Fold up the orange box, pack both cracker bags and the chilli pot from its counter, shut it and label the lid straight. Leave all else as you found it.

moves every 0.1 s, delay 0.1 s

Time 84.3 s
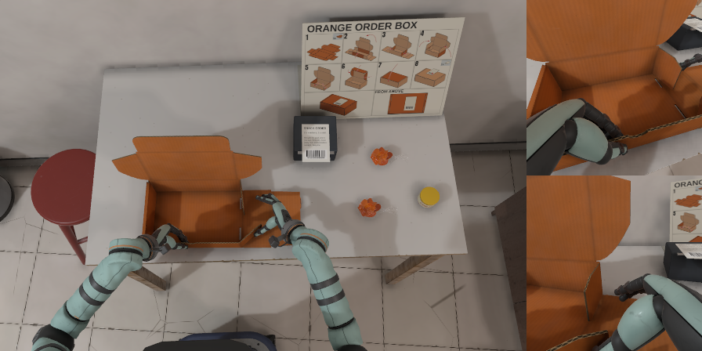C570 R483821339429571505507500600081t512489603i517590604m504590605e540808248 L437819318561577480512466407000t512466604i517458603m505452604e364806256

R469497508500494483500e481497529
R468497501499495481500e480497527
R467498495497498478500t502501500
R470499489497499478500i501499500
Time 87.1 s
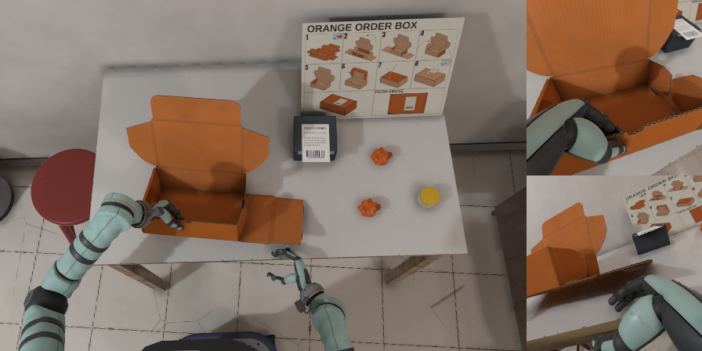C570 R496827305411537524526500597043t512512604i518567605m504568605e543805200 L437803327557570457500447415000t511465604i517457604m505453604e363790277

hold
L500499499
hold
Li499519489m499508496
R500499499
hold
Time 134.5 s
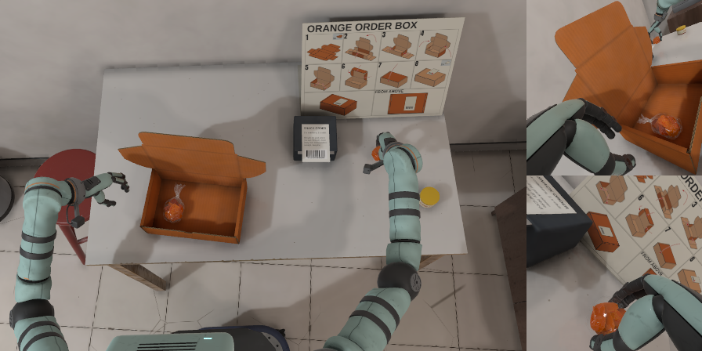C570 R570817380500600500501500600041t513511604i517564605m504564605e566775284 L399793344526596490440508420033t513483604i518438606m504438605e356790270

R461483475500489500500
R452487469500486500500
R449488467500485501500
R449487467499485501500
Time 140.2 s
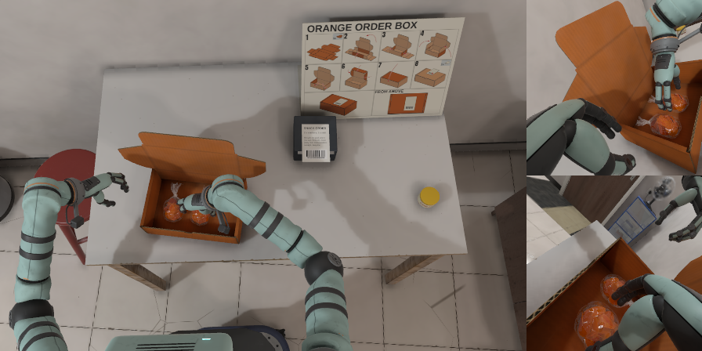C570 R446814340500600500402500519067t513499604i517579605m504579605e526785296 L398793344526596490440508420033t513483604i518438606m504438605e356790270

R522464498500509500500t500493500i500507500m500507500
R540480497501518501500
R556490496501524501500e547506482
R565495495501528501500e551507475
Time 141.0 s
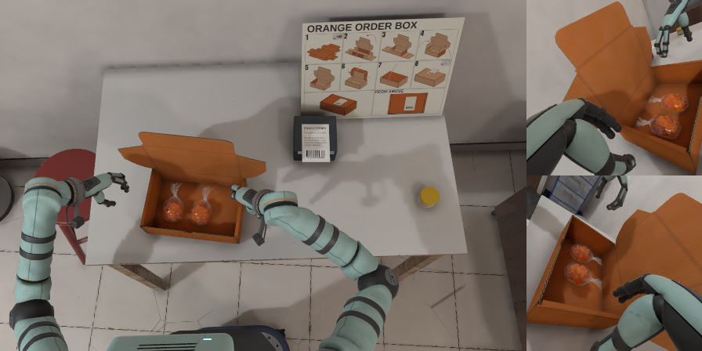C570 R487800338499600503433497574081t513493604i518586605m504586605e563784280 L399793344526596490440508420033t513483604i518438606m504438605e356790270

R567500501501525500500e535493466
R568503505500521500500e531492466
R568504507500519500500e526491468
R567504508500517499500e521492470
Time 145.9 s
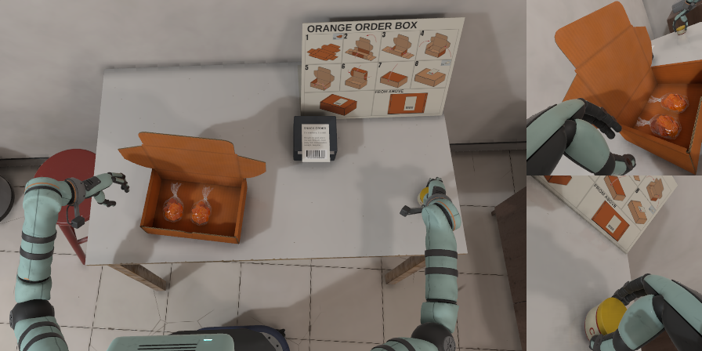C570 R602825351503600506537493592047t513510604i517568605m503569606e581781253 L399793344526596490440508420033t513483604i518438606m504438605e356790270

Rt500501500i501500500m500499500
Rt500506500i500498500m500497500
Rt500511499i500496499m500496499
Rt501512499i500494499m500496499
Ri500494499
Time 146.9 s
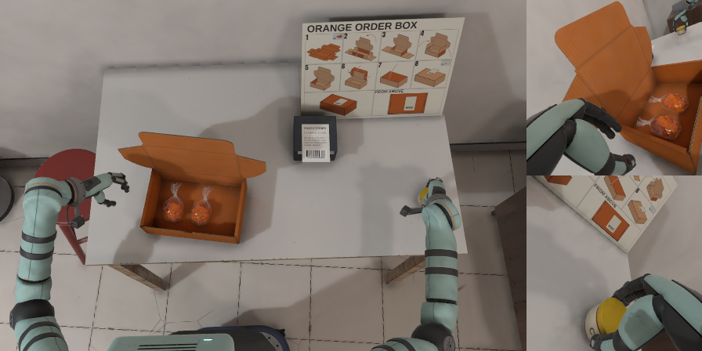C570 R602825351503600506537493592043t513512604i518567605m503568605e581781253 L399793344526596490440508420033t513483604i518438606m504438605e356790270

R499497499
hold
R500497499
hold
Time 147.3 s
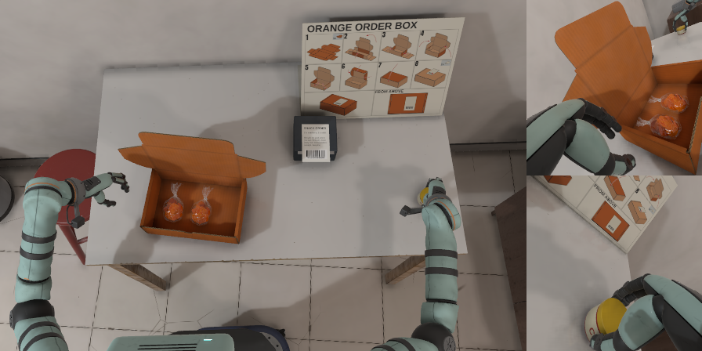C570 R603825351503600506537493592043t513511604i518566605m503568605e581781253 L399793344526596490440508420033t513483604i518438606m504438605e356790270

hold
R498481499
R495465498
R483468496500499500500
R468477494500498500500
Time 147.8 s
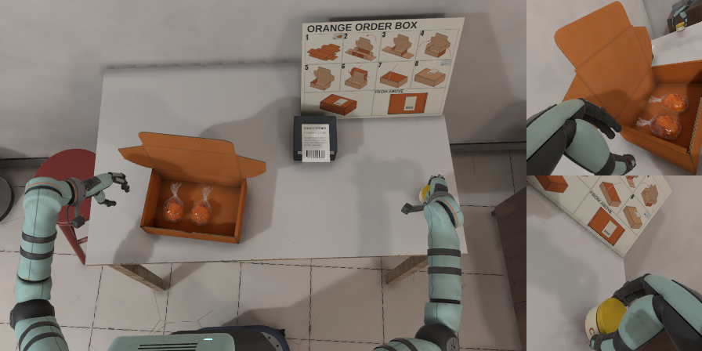C570 R601816351503600507537493593043t513511604i518566605m503568605e583778252 L399793344526596490440508420033t513483604i518438606m504438605e356790270

R454484493500497500500
R444489492500497500500
R440491491500496500500
R439490491500496501500
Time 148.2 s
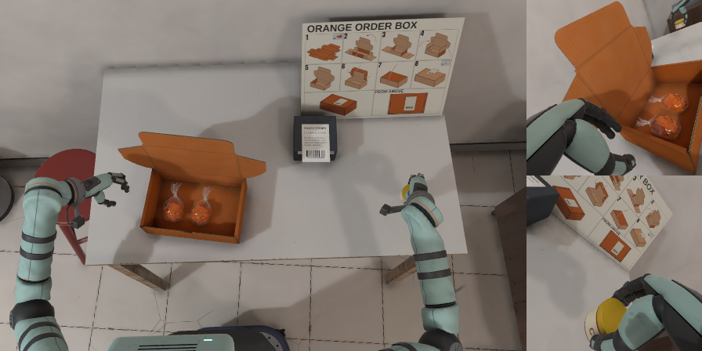C570 R580811348503600507533493594043t513511604i518566605m503568605e583779250 L399793344526596490440508420033t513483604i518438606m504438605e356790270

R438490490500496501500e489513510
R439491490500496501500
R438491491500496501500
R438491491499496500500
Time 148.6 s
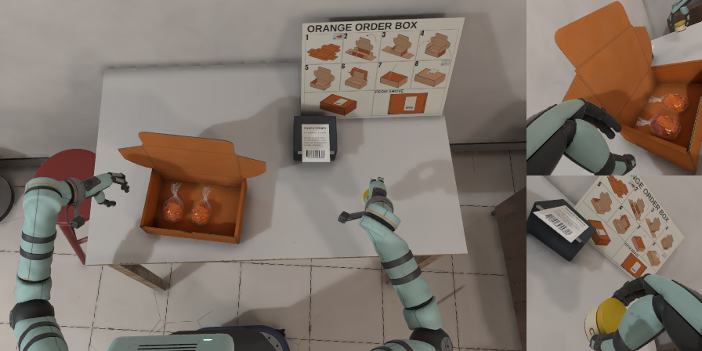C570 R554807344502600507528492596043t513511604i518566605m503568605e578785255 L399793344526596490440508420033t513483604i518438606m504438605e356790270

R439490491499496500500
R439490491500496501500
R439490491500496501500
R439490491500496501500
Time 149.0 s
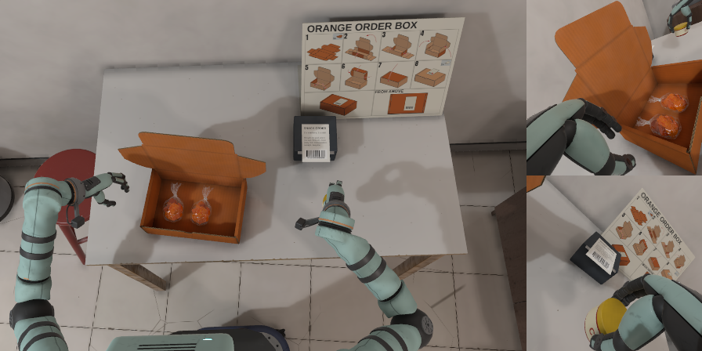C570 R527804341502600507523493597043t513511604i518566605m503568605e567790267 L399793344526596490440508420033t513483604i518438606m504438605e356790270

R440490492500496500500
R440491493500495500500
R440493497500493500500
R440496502499491501500
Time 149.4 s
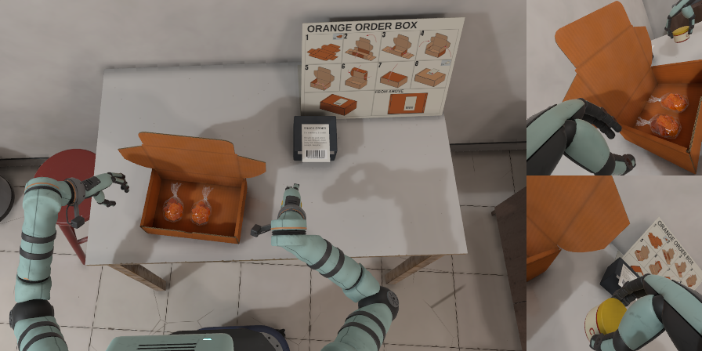C570 R500800338502600508516492598043t513511604i518566605m503568605e549795279 L399793344526596490440508420033t513483604i518438606m504438605e356790270

R440497505499491501500
R441497506500491501500
R441497506501490501500e464488523
R445497506500491500500e467485521
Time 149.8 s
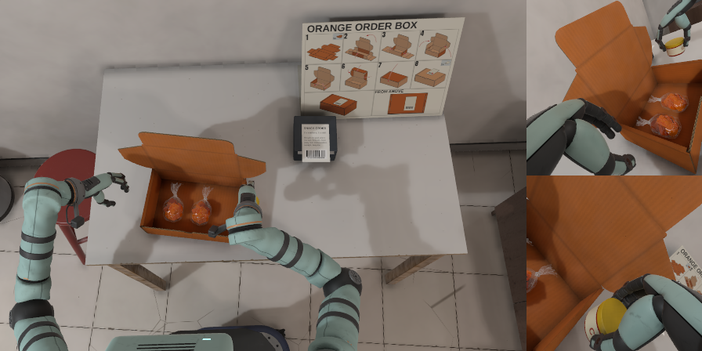C570 R473800341501600507502493600043t513511604i518566605m503568605e530793289 L398793344526596490440508420033t513483604i518438606m504438605e356790270

R467498504500494501500
R490498500
R501499499
hold
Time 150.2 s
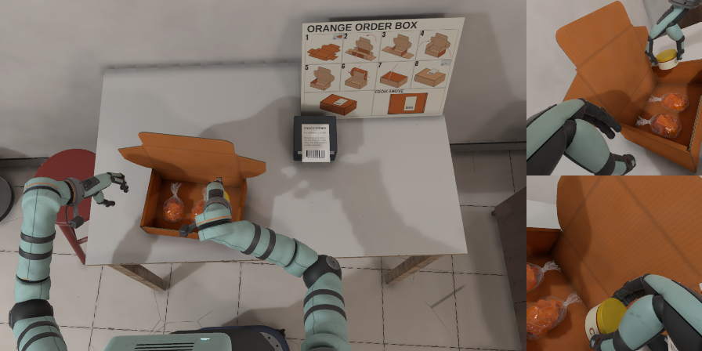C570 R461799342500600507495493600043t513511604i518566605m503568605e525790292 L398793344526596490440508420033t513483604i518438606m504438605e356790270

R502501499
R502514500
R502529500
R503534499
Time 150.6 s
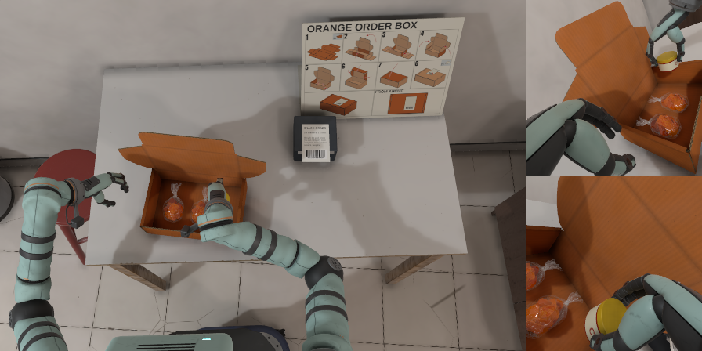C570 R461804342500600507495493600043t513511604i518566605m503568605e527792291 L398793344526596490440508420033t513483604i518438606m504438605e356790270

R503532499
R502527499e508503496
R501522499e505501498
R501519499e503502498
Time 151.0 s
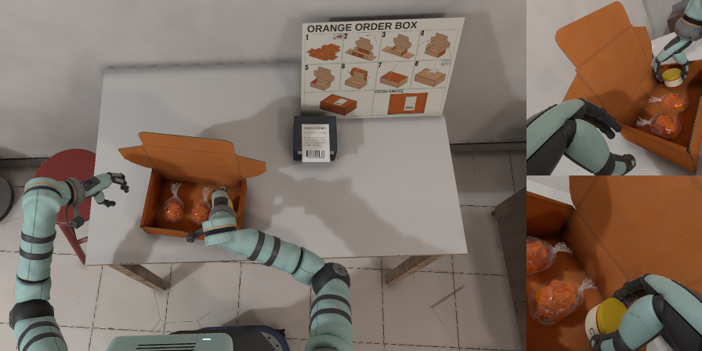C570 R462818342500600507495493600043t513511604i518566605m503568605e531794288 L398793344526596490440508420033t513483604i518438606m504438605e356790270

R501517499t501509499i499495500m501497500e502502498
R501510499t500503500i500498500m500499500
R501502499500500500500t500499500i500501500m500501500
R501498499t500499500i500501500
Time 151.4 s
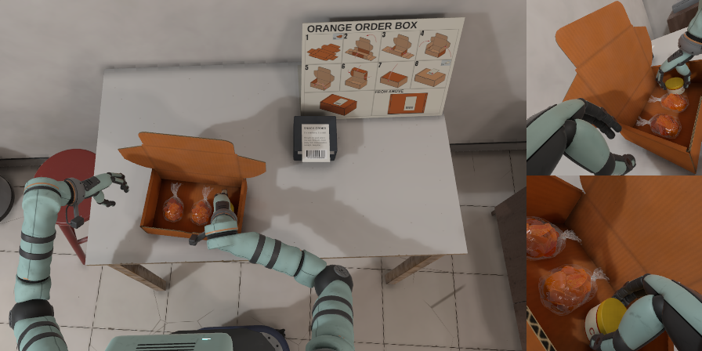C570 R462825342500600507495493600044t513511604i518567605m504568605e531795287 L398793344526596490440508420033t513483604i518438606m504438605e356790270

Rt500498500i500502500m500502500
Rt500498500i500502500m500502500
Rt500494500i500505500m500506500
Rt500492500i500508500m500508500
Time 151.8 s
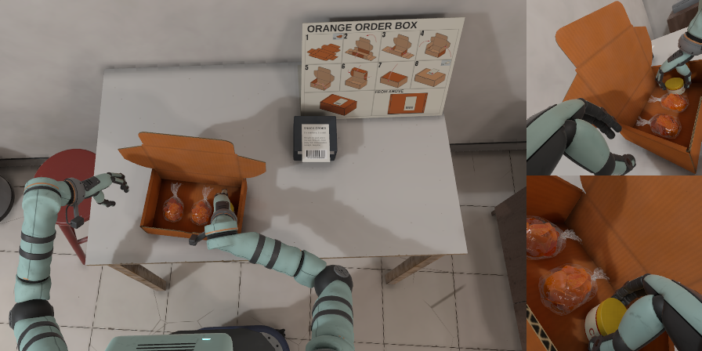C570 R462825342500600507495493600051t513508604i518570605m503571605e531795287 L398793344526596490440508420033t513483604i518438606m504438605e356790270

Rm500506500
hold
Ri500502500
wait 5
R502499499
hold
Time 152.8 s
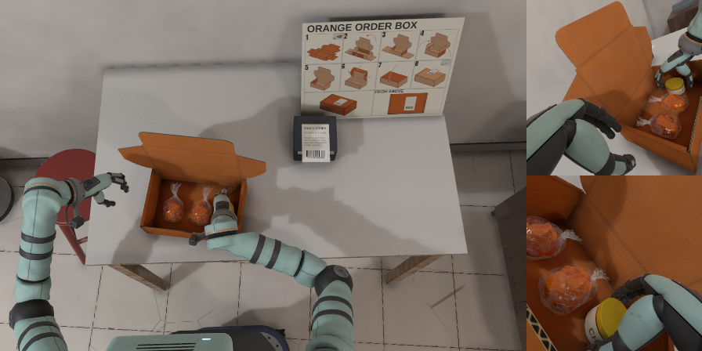C570 R462825342500600507495493600064t513501604i518577605m503577605e532795287 L398793344526596490440508420033t513483604i518438606m504438605e356790270

hold
hold
R500477499
R501456499
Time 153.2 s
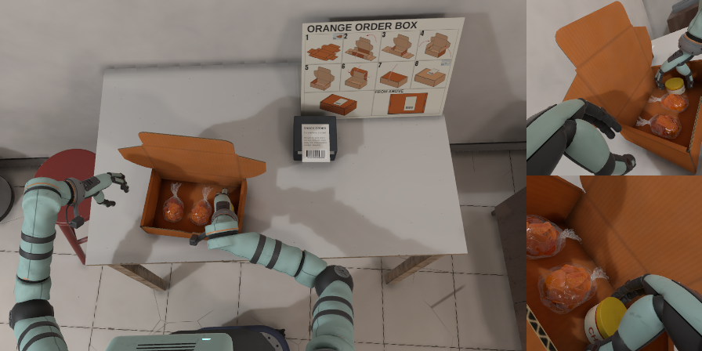C570 R462818342500600507495493600064t513501604i518577605m503577605e531795288 L398793344526596490440508420033t513483604i518438606m504438605e356790270

R502448499e492490511
R506449498500500501500t500503500i500497500m500497500e495489511
R524465496499500506500t500509500i500491500m500492500
R545484494498500512500t500512500i500487500m500488500
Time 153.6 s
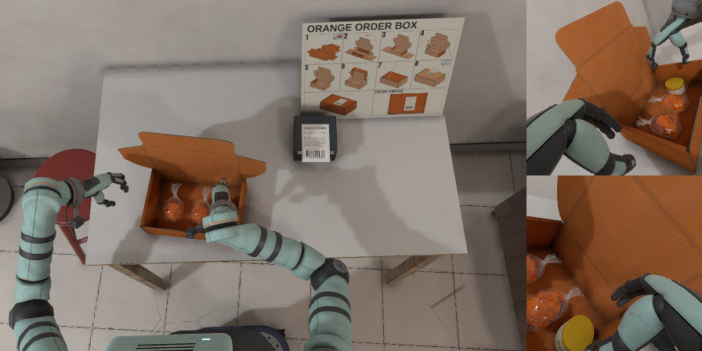C570 R466802342495600506495493600058t513504605i518574605m503574605e532792290 L398793344526596490440508420033t513483604i518438606m504438605e356790270

R561494493498500516500t500508500i500493500m500492500
R569498492498500518500m500499500
R569498494498500519500i500498500m500498500
R562493500498500518500t500503500i500497500m500497500
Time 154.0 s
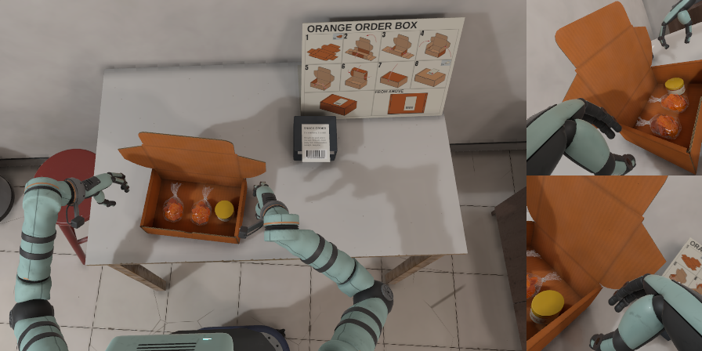C570 R494800339469595503496495600043t513511605i518567605m503568606e560793272 L399793344526596490440508420033t513483604i518438606m504438605e356790270

R543479520498500517500t500502500i500498500m500498500
R524465540498500517500t500507499i500495499m500497499
R514458550497500516500t499500500i500499500m500499500e493482532
R513457552498500516500t500504500i500497500m500497500e487481536
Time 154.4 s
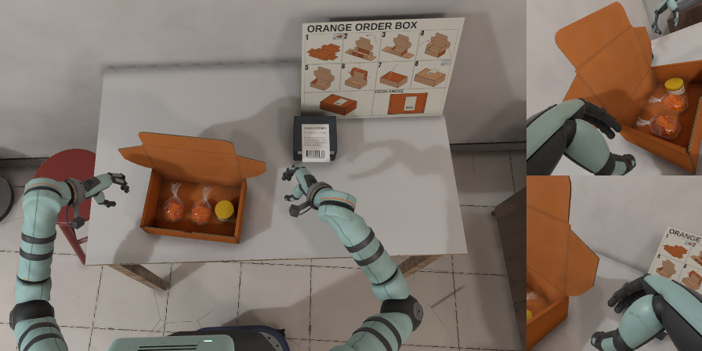C570 R507787353446584500497498600035t513516604i518562605m503564605e566785274 L399793344526596490440508420033t513483604i518438606m504438605e356790270

R513457551498501516500t500499500i500501500m500499500e485478536
R513459545498501515500i500501500m500501500e483477534
R507474527500500509500m500501500
R501491508
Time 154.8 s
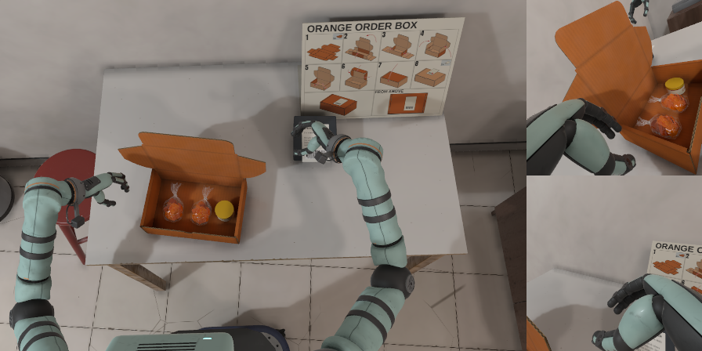C570 R512771372429571497497500600036t513515604i518563605m503564605e561777287 L399793344526596490440508420033t513483604i518438606m504438605e356790270

hold
R499499499500501500500
R499499499
hold
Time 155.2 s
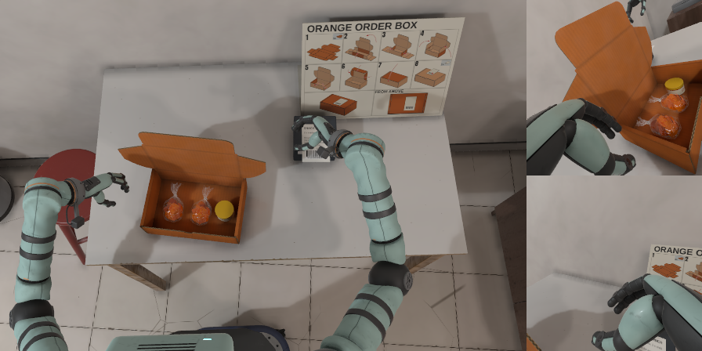C570 R511771372429571498497500600036t513515604i518563605m503564605e561777287 L399793344526596490440508420033t513483604i518438606m504438605e356790270

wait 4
R499499499
hold
hold
hold
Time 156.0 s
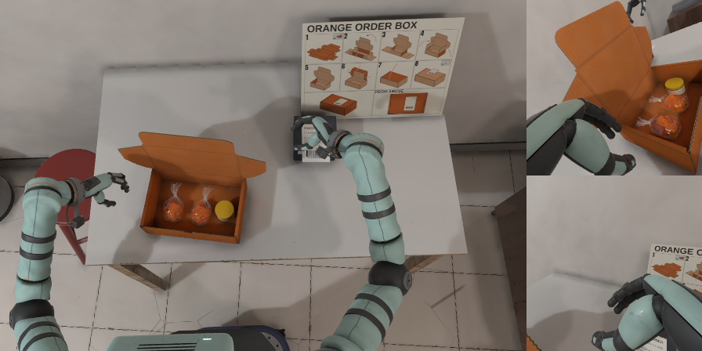C570 R511771372429571498497500600036t513515604i518563605m503564605e560777287 L399793344526596490440508420033t513483604i518438606m504438605e356790270

B499504497
B497515490
B495530480
R494496497 B494544472
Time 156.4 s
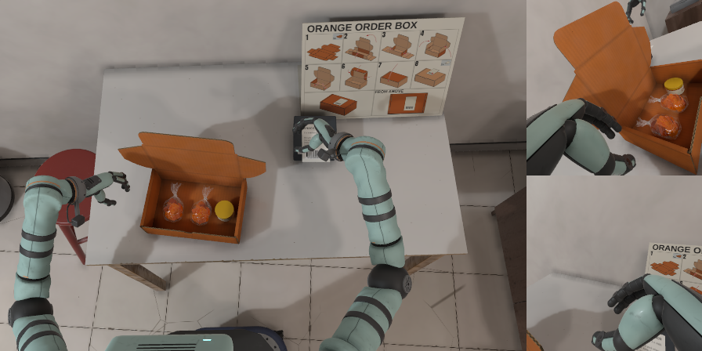C570 R510771368429570501502500600036t513515604i518563605m503564605e556777283 L397793345525596489437507423033t513483604i518438606m504438605e351790272

B492552468
B492552467
B493546470
B495536477
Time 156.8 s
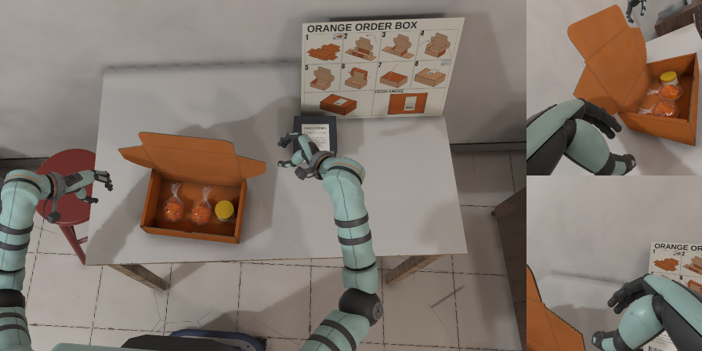C570 R500770360430571507510500599036t513515604i518563605m503564605e540777270 L385793346525596487430508429033t513483604i518438606m504438605e336790279

B497521486
hold
hold
hold
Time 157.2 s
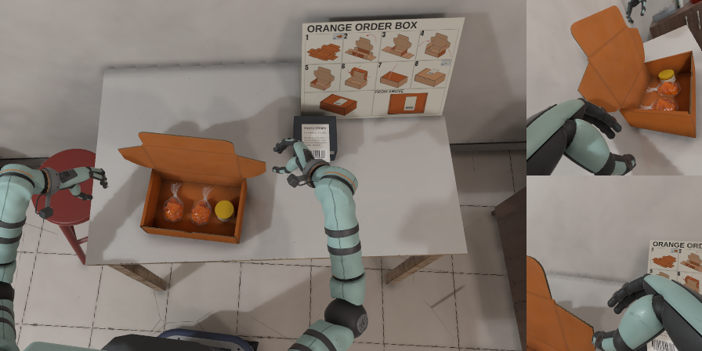C570 R501771358430570509513500599036t513515604i518563605m503564605e536777267 L386793348524596486429508430033t513483604i518438606m504438605e332790281

hold
hold
hold
hold
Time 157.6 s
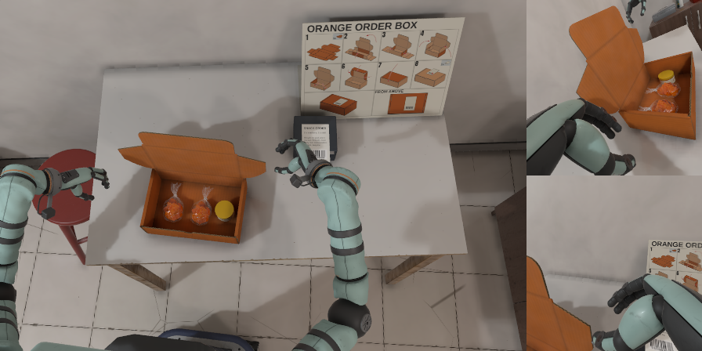C570 R500771358430571509513500599036t513515604i518563605m503564605e536777267 L385793348524596486429508430033t513483604i518438606m504438605e332790281

hold
hold
hold
R499498498 L510474502500496501500
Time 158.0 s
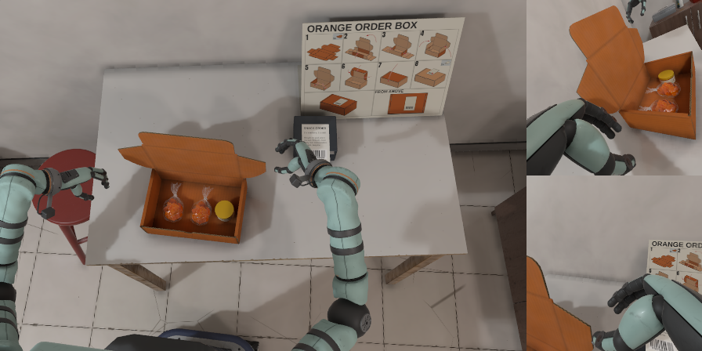C570 R500771358430571509513500599036t513515604i518563605m503564605e536777267 L385793348524596486429508430033t513483604i518438606m504438605e332790281

L521449506501492503500
R500498498 L527441508501491504500e507462536
L530443508501490504500e514460536
L532444509501488504500e518456535
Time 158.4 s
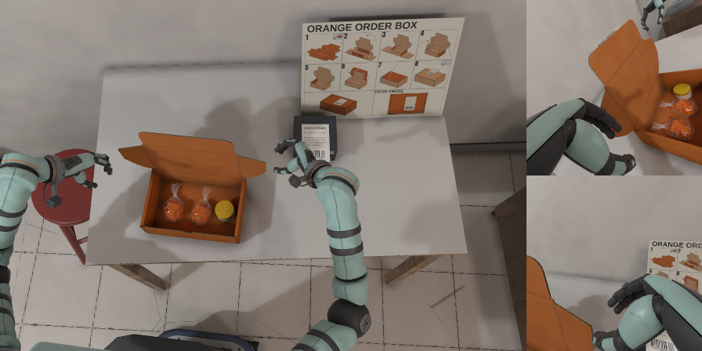C570 R500771358430571509513500599036t513515604i518563605m503564605e536777267 L396770351520598490438505422033t513483604i518438606m504438605e334774295

L534446510501487505500e523452534
L538450511501486505500e531451532
L543455513502485506500e540451528
L550464515502482507500e550454523
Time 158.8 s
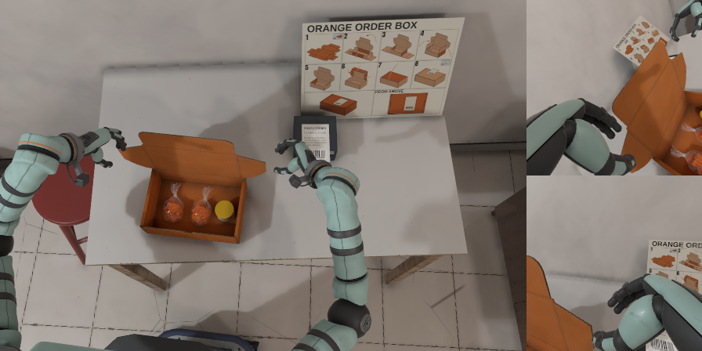C570 R500771358430571509513500599036t513515604i518563605m503564605e537777267 L412749357512599495456501410033t513483604i518438606m504438605e347752309

L555475516502480507500e559460518
L556495517502480508500
L552511516503481507500
L532510509503489504500
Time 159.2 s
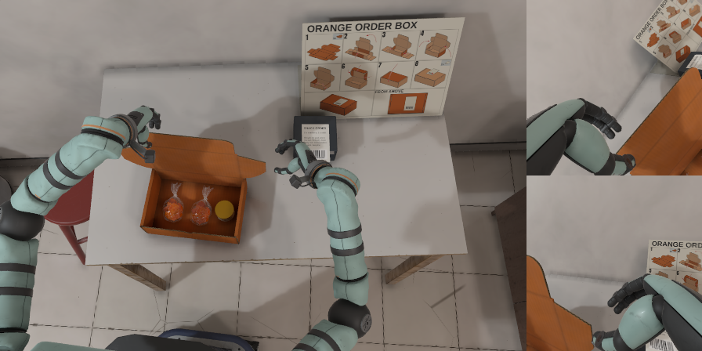C570 R500771358430571509513500599036t513515604i518563605m503564605e537777267 L436745365501600499485499401033t513483604i518438606m504438605e373738314

L510504501
hold
hold
L499500499500499500500
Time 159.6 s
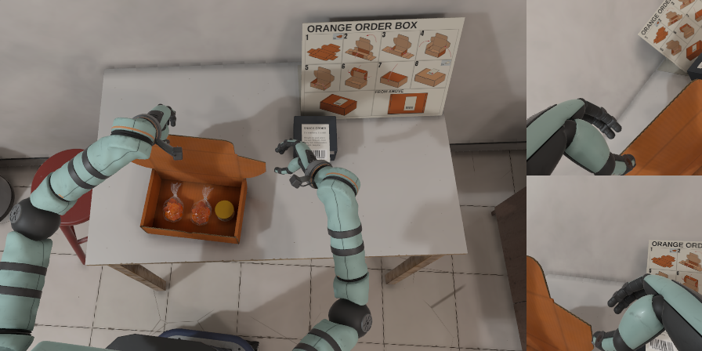C570 R500771358430571509513500599036t513515604i518563605m503564605e537777267 L438747366500600500487500401033t513483604i518438606m504438605e375737313

hold
L500504500500500500500
R499498499 L500514501
L500521503
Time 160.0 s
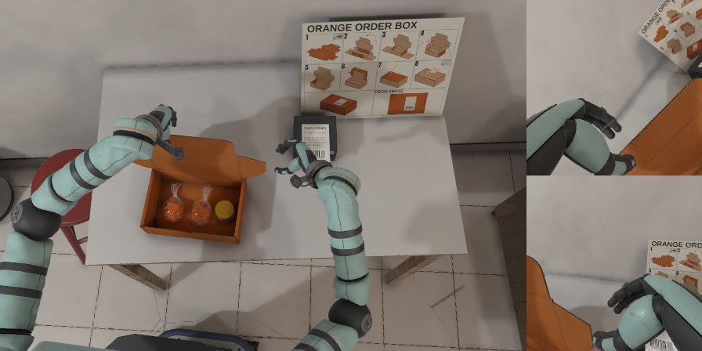C570 R501771358430571509513500599036t513515604i518563605m503564605e537777267 L439750366500600500488500401033t513483604i518438606m504438605e376739313

L500523504
L500516502t500497500i500506499m500504500
L499507500i500506499
Lt500497500i500505500m500504500
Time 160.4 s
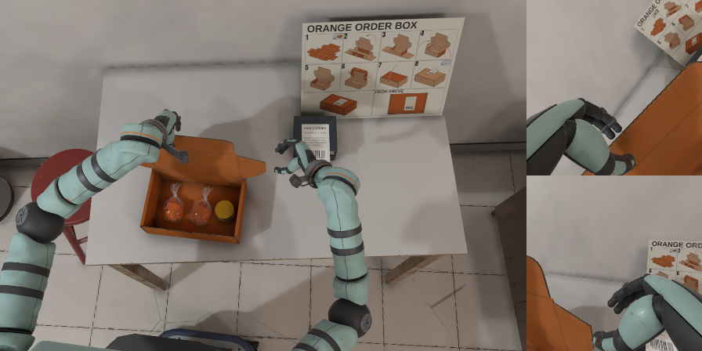C570 R500771358430571509513500599036t513515604i518563605m503564605e537777267 L440757368500600500488500401028t513481604i518442605m504440605e375744313

Lt500497500i500504500m500504500
Lt500497500m500504500
Lt500497500i500504500m500504500
Lt500496500i500504500m500504500
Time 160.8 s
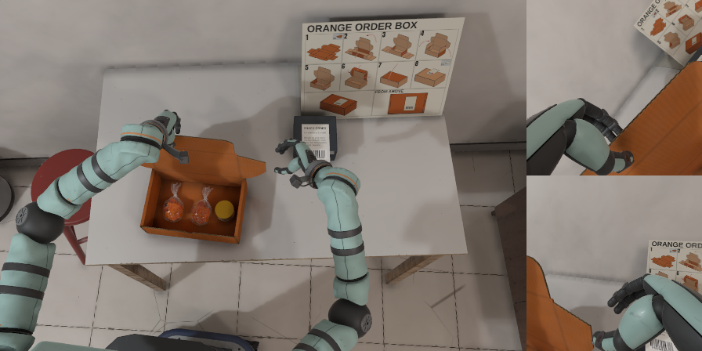C570 R500771358430571509513500599036t513515604i518563605m503564605e537777267 L440757368500600500488500401020t513478604i518446605m504445605e375744313

Lt500496500i500504500m500504500
L499498498t500496500i500504500m500504500
Lt500496500i500504500m500505500
Lt500496500i500504500m500505500
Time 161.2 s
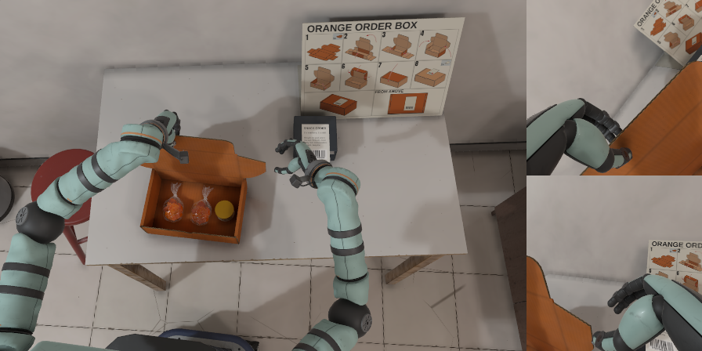C570 R500771358430571509513500599036t513515604i518563605m503564605e537777267 L440757368500600500488500401010t513473604i518451605m504450605e375744313

Lt500496500i500505500m500505500
Lt500496500i500505500m500505500
Lt499496500i500505500m500505500
Lt499496500
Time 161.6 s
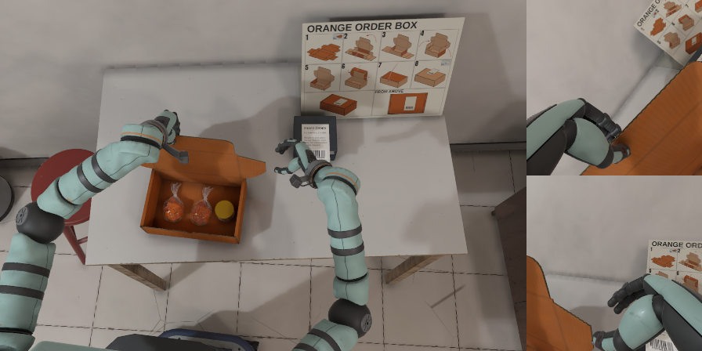C570 R500771358430571509513500599036t513515604i518563605m503564605e537777267 L440757368500600500488500401002t513470604i518456606m504455605e375744313

Lt500499500i499501500m499500500
Lt501492497i499505497m500502498
Lt502485494i499510495m500504497
Lt502481492i499513494m500506497
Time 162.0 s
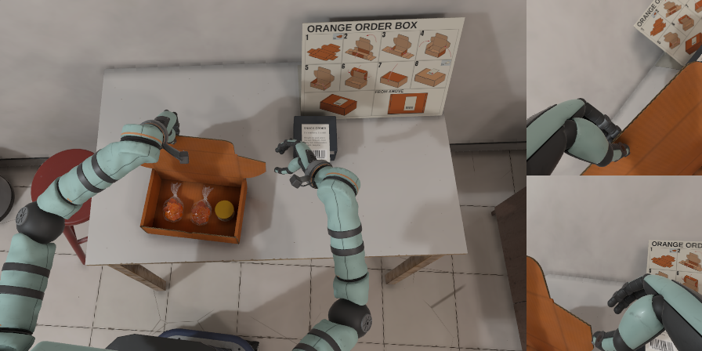C570 R500771358430571509513500599036t513515604i518563605m503564605e537777267 L440757368500600500488500401000t513468604i518457605m504456605e375744313

Lm500506497
L498499494508500499500t502482492
L497500485521500497500t501481492
L496502478531501496500
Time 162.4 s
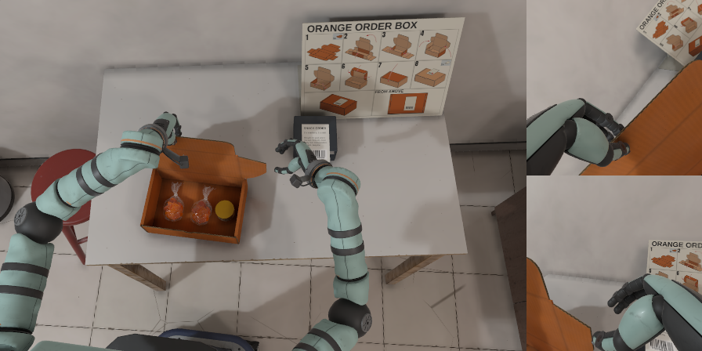C570 R500771358430571509513500599036t513515604i518563605m503564605e537777267 L439758366502599515488515402000t514468604i523459605m503457604e371748313

L496506477534501496500
L496511477534500496500
L496517478533500496500i493513493m501506497
L497524480533500496500i493511495
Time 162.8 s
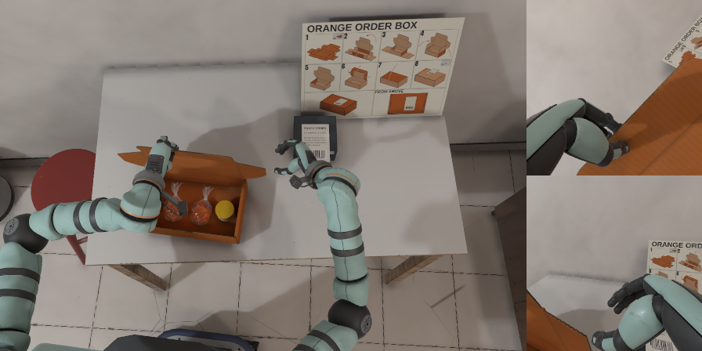C570 R500770357430571509513500599036t513515604i518563605m503564605e536777267 L438759357508578562491563423000t514466603i523457605m503456605e360761310

L497531483534500496500e485528487
L497538489533500496500t501487494i496516493e490524488
L497541496532500497500e497524489
L498537500527501497500e503522491
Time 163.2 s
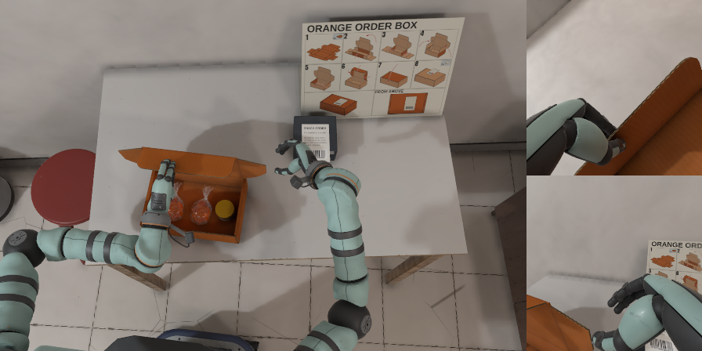C570 R500771358430571509513500599036t513515604i518563605m503564605e536777267 L438771352511537592496593463000t513464603i515453606m503452606e356772304

L499528502520501498500t502485493i501517493m501510496e507516493
L499520502512501499500t500491496i501508497m500505498
L499515499504500499500t500498499i499500500m500501500
L499513498t499499500i498500500m499501500
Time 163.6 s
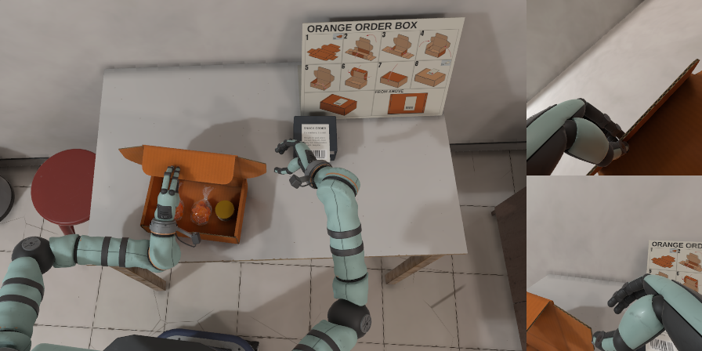C570 R500771358430571509513500599036t513515604i518563605m503564605e536777267 L438779352512515598498599485005t514467603i517450607m503449607e359778302

L499512498t500500499i499501499m500501499
L499511499499500500500t500500499i499502499m500502498
L499511500500501500500t500500499i499502499m500503498
L499510501t500507500i499495498m500498498
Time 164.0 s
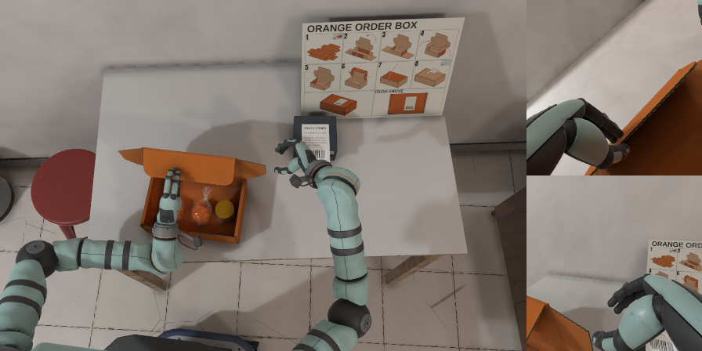C570 R500771358430571509513500599036t513515604i518563605m503564605e536777267 L438783352513515598498599485014t513470604i515445607m503442608e359780300

L500509503500500500500t499514500i501490497m501496496
L500506503t499514500i501491496m501495496
Lt499507501i502494497m501498496
L499500500500500500500t500501501m501502497
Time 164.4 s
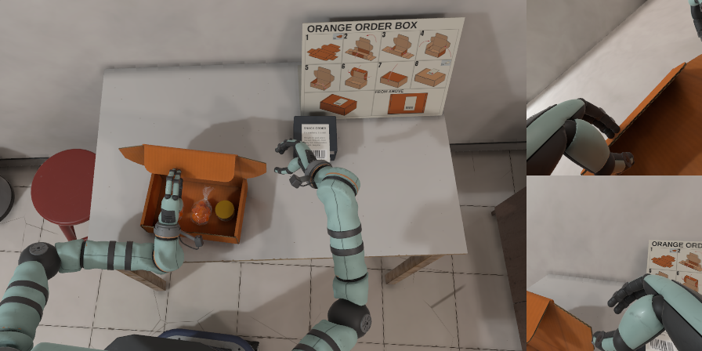C570 R500771358430571509513500599036t513515604i518563605m503564605e536777267 L438786353513515598498599486035t512483604i516436604m503435605e360781300

Li502501500
Li502503501m500505499
Li501504502m500506500
Li500504502m500507500
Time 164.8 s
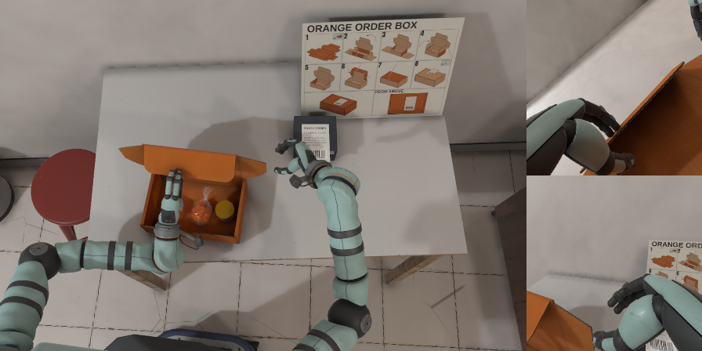C570 R500771358430571509513500599036t513515604i518563605m503564605e536777267 L438786353513514598498599486033t513482605i518437604m504436604e360782300

Lm500507500
Li500504501
Li500503500m499505500
hold
